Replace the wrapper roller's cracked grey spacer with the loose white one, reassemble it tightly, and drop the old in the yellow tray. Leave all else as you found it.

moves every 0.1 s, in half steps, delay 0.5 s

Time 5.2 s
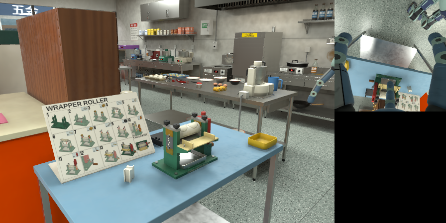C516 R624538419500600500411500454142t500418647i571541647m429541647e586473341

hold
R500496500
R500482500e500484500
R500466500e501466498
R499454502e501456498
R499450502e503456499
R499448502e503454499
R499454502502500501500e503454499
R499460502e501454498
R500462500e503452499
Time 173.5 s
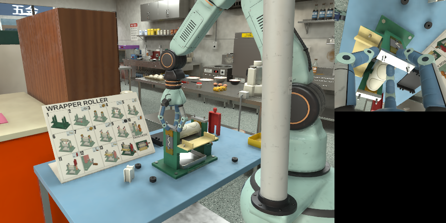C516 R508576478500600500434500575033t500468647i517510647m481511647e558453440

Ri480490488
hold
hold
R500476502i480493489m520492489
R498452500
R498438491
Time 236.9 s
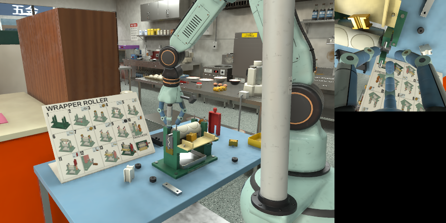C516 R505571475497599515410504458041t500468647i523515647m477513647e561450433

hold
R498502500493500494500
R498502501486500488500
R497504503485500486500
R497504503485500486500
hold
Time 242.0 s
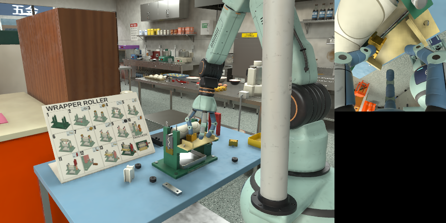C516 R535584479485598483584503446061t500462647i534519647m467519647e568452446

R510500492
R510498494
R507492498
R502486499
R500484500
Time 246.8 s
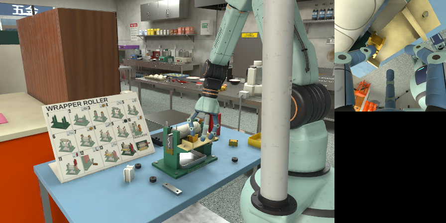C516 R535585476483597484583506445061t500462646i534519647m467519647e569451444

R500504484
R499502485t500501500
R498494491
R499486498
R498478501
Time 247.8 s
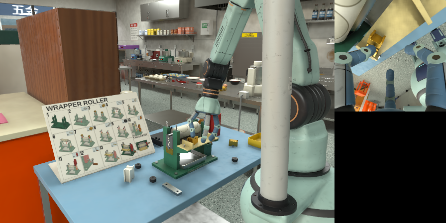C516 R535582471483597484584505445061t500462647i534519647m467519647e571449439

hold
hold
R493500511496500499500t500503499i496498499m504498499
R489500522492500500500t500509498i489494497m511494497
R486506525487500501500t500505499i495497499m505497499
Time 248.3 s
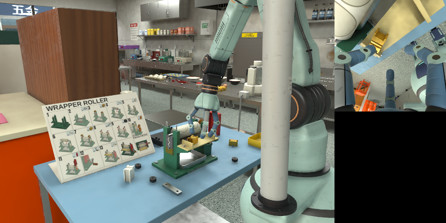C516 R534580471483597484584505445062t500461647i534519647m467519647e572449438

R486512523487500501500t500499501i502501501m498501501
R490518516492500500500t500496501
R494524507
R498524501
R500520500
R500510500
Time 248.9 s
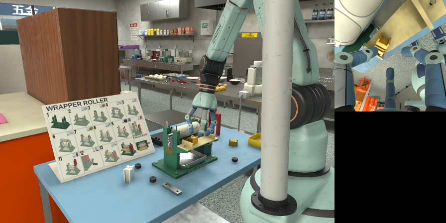C516 R532581475483596477584501445047t500467646i527515645m473516645e568452445

hold
hold
Rt500505500i495497500m504497500
hold
Rt500505500m504498500
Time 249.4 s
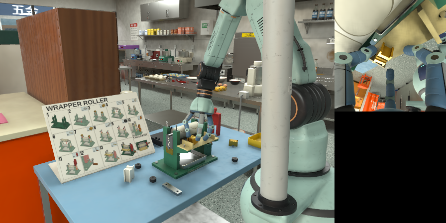C516 R531586477483595475584500445057t500463646i532518647m469518647e565455450

Rt500505500i495497500m504498500
Rt500499500i495497500m504498500
Ri495497500m504498500
Ri495497500m504498500
Ri495497500m504498500
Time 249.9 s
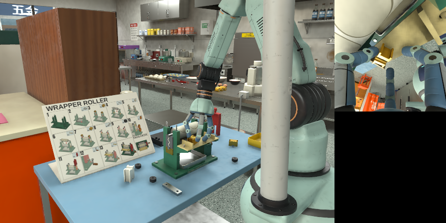C516 R531586477483595475584500445048t500468647i527516647m472516647e565455450

Ri495497500m504498500
Ri495497500m504497500
Ri495497500m504497500
Ri495497500m504497500
Ri495497500m505498500
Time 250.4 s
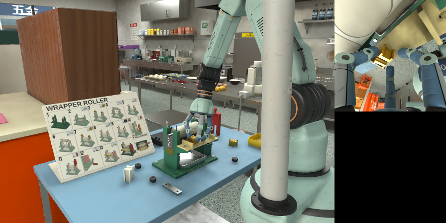C516 R531586476483595475584500445038t500467647i520511647m478513647e565455450

Ri495497500m505498500
Ri499500499m505498500
Rm505497500
Rm505497500
Ri501500500m505497500
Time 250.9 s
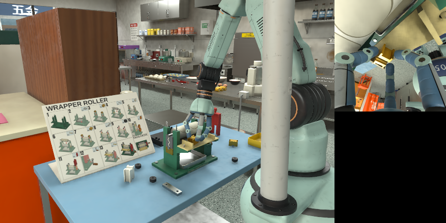C516 R531586477483595475584500445030t500467647i514508647m483509647e565455450

Rm505497500
Rt500502500i498498499m503498498
Rt500508498i490494495m509494494
Rt500511497i487493493m512493492
Rt500509498i492496496m507494495
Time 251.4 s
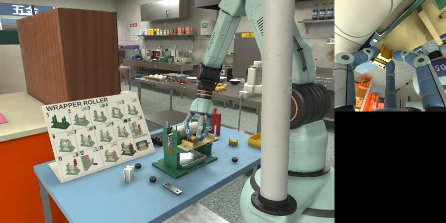C516 R531586476483595475584500445024t500467647i513508646m490506647e565455450

Rt500510497i495496497m507493495
Rt500512496i491494494m509492493
Rt500513495i490493493m510491492
Rt500515495i488492492m511490492
R500498500i488492492m511489492
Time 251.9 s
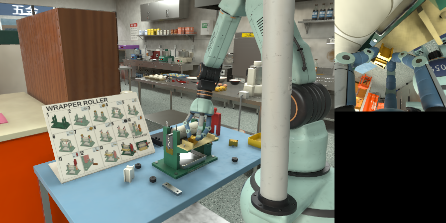C516 R531586477483595475584500445016t500468646i507505644m495505645e565455450

R500488500t500515495i487492492m511489491
R502476499m512488491
R502470499t500516494i487491492m515489489
R502472499i487491491
R502482500t500518493i485490489m518488486
Rt500519493i484489488m519487485
hold
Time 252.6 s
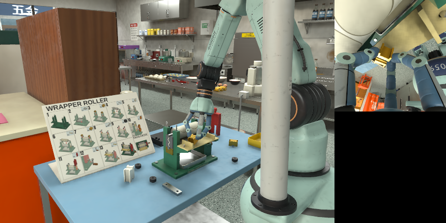C516 R531584476483595475584500445015t500469646i506505644m495505645e566454448

hold
R500486500500496502500
R500474500500492502500
R500460500499482504500
R498448500499474506500
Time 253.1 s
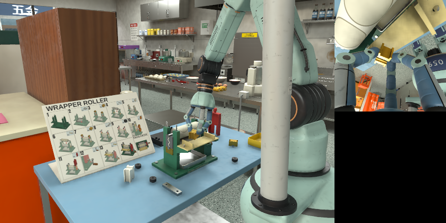C516 R531580476483595475584500445014t500469646i506505644m495505645e568452446

R493438496500464508500
R483434492500458510500
R470444487499456512500
R459456482499452514500
R448474475496448516500
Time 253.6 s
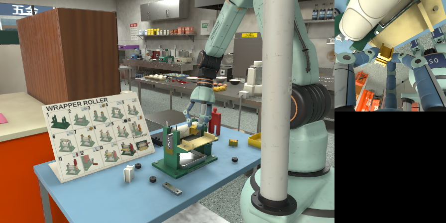C516 R531572476484595472590502456014t500469646i506505644m495505645e571450441

R438492469496444517500
R432510467497440522500
R432522467496436526500
R434530468495434528500
R434536468494432532500
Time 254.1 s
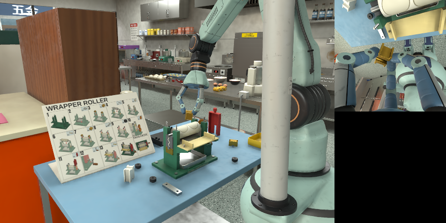C516 R522559472487593465599514498014t500469646i506505644m496505645e571449437

R432538467494430534500
R434538468494432535500
R434538468493432537500
R434538468493432539500
R436536468492434541500
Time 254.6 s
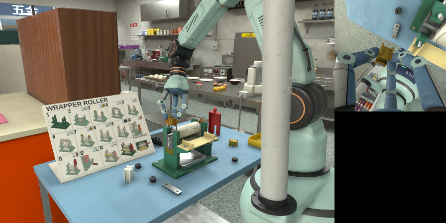C516 R504565462490589455577536554014t500469646i506505644m496505645e559454444

R434538468492434543500
R434538468491436545500
R436538468491438545500
R436536468491440545500
R436538468491442545500
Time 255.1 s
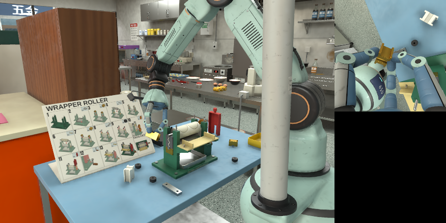C516 R486575453493583444514556582014t500470646i506505644m496505645e543465450

R436538468491446545500
R434538466491448545500
R436538468492452543500
R440542469490456543500
R445550472490460541500
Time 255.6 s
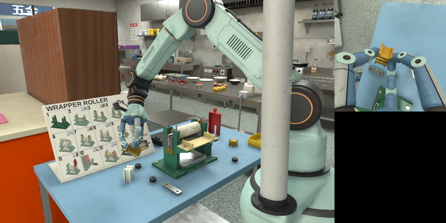C516 R467586443496575434440551562014t500470646i506505644m496505645e527479453

R452556476491464537500
R467556484493472531500
R480552489494478525500
R491546496498486518500
R498536500500494508500
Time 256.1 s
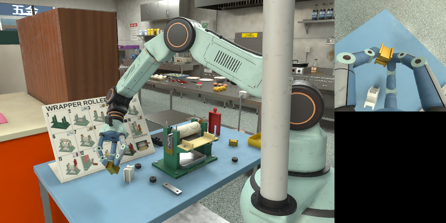C516 R452596435498569428408527528014t500470646i506505644m496505645e514498453

R500518502499498504500
R500506502
hold
hold
R502504500496500499500
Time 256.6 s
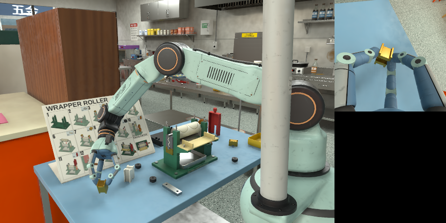C516 R446609432499566425401508509014t500470646i506505644m496505645e508512453

R504510501494500501500
R504514501
R502512500498500500500t500514495i487492491m514490490
R502508499t500505499i495497498m505496497
Rt500499500i501500500m499501500
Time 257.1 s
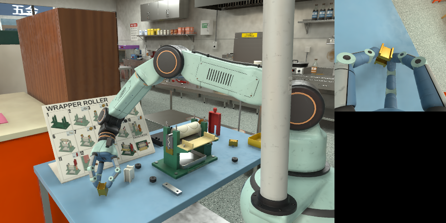C516 R446610432499564424401508508014t500470646i506505644m496505645e508514454

Rt500497500i503501500m497502500
Rt500495500i504502500m496502500
Rt500484500i523513501m476512501
Rt500487500i527514501m476512501
Rt500494500i520510501m480510501
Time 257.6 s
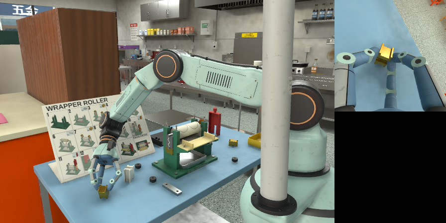C516 R447613433499563422401508508017t500468647i507505645m495506646e507516455

Rt500504500i509504501m490504500
Rt500508500
Rm497501500
Rm497501500
Rm496501500
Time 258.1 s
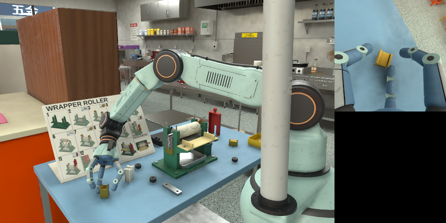C516 R447613432499563422401508508062t500455647i532518646m471518647e507516455

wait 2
R498498500508500500500m496501501
R498496500519500498500
R501496496529498499500
R501494496535498500500m499500500
R501492496537498499500m501500500
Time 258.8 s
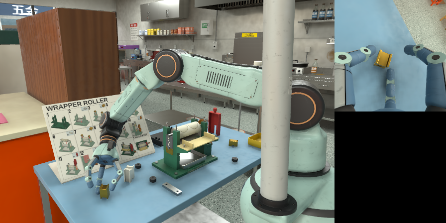C516 R447613432499563422401508508059t500462647i533519647m469519646e507516455

R501492496539496499500
R499492494539496499500
R499492494539498499500m501499500
R499494494541498500500
R499496496541498500500
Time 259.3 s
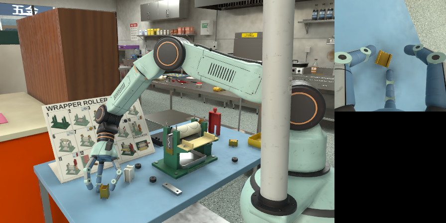C516 R447612432500581441401506509061t500462647i533519647m466519647e508504448

R499498494540498497500
R499498494540498497500
R499498496541496500500
R499500494539496499500
R499502494539498499500
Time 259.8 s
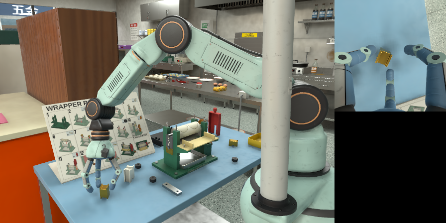C516 R447611432501597475400503508060t500462647i533519647m467519647e510492436

R499502494539498499500
R499502494541498500500
R499504494541498500500
R499506496539498499500
R499506496542498498500
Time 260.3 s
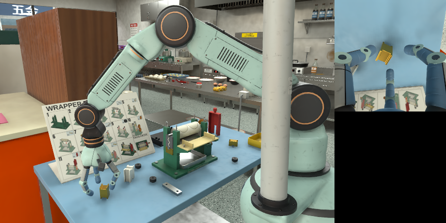C516 R447611431502599514400502507060t500462647i533519647m467518647e509489423

R499506496539498499500
R499504494537498501500
R499504496533498500500
R499504496525498500500
R500504498515498499500
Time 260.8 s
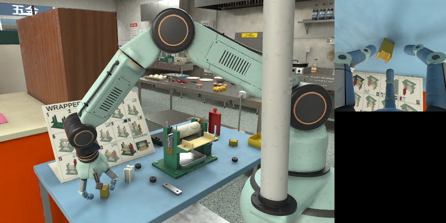C516 R447612431503589545400501505060t500462647i533519647m467518647e505494411

hold
hold
hold
R502504500
R502508499t500505500i495498500m505497500
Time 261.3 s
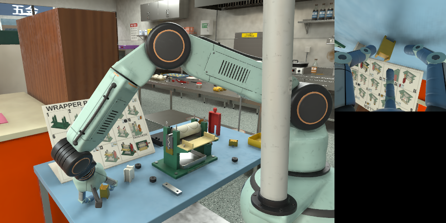C516 R447612431502575567400500503060t500462647i533519647m467518647e502502403

hold
R500502498t500505500i495498500m505497500
Rt500505500i496497500m505498500
Rt500502499i498498499m503499499
Rt500506498i492495497m509495496
Rt500511496i486492494m515491493
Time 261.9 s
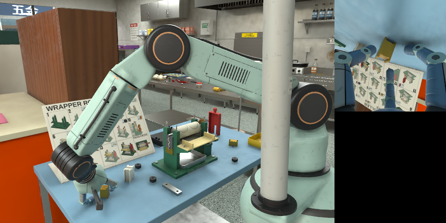C516 R447613430502574567400500503053t500466647i530517647m470517647e502502403

Rt500515495i482490492m518490492
Rt500511496i487493494m512493494
Rt500495503i510506505m489505505
Rt500493503i515508507m486506505
Rt500493504i516509507m485506506
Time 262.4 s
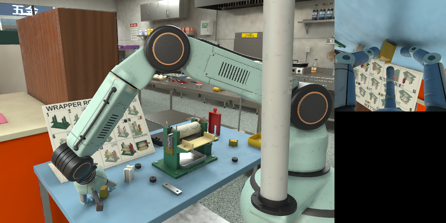C516 R447613430502575567400500503039t500470646i523513645m478513645e502502403

R501500502496500501500t500498501i506503502m495503502
R501498504489500503500i500500499m501500500
R502494509480500506500t500502499i498499499m503498499
R502494511476500507500
R503494513472500506500m502499499
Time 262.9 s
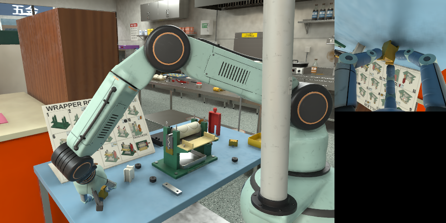C516 R447613430502575567400500503044t500470647i525515647m473515647e502502403

R505494514468500507500
R504494515465500508500
R504494515465500508500
R504496515466500506500
R504498515465500508500
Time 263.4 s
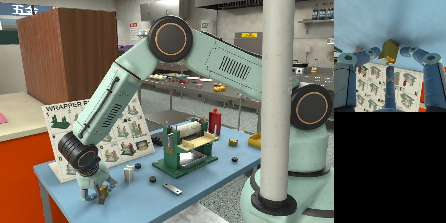C516 R447613432498584555400496503043t500471647i526515646m474515647e505495409

R504498515465500508500
R504498517463500508500i499499500
R504500517463500508500
R504504515465500508500
R504504515465498508500
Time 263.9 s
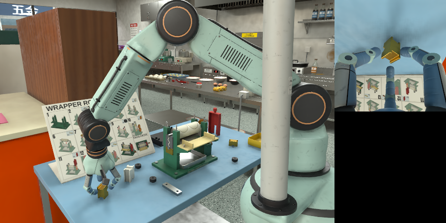C516 R448612435492596526401490505043t500471647i526515647m475515647e511486422

R504504515465498508500i498499500
R504504515465500508500
R503506515465500508500
R503508513463500508500i499500499
R503508513465500508500
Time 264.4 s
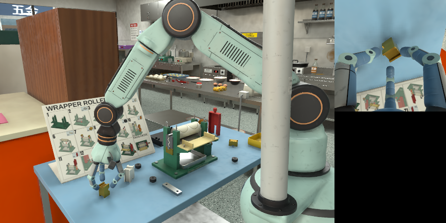C516 R449612438484599495402485510042t500471647i526515647m475515647e514484434

R503508511469500509500
R502506509471500508500
R502508507476500507500
R501506506480498506500
hold
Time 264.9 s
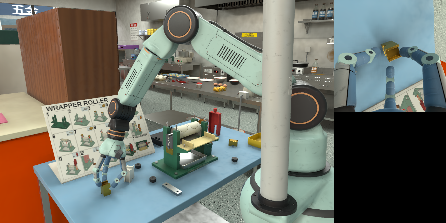C516 R450613442476590462403481516042t500471647i525514646m475515647e516490447

R501500502
hold
Ri500500501
R500498500
R500478500
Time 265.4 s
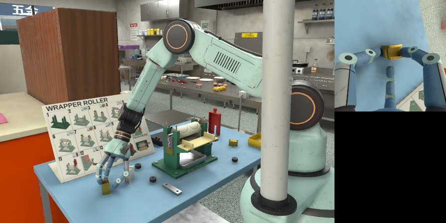C516 R450614443472580446404479519042t500471647i525514646m475515647e515496454

R500460500t500495500i505503500m495503500
R499458498508488502500t500492500i507504500m492504500
R497466495518474502500m493504500
R494476492528460505500
R492486490532450504500
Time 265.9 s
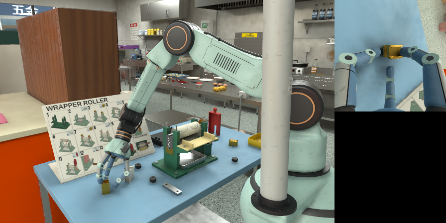C516 R450611443472579446404479519042t500471647i525515647m475515647e516495454

R491490487531444501500
R491494487529444501500
R491496487525444498500
R491498487524442495500
R493500488522440493500
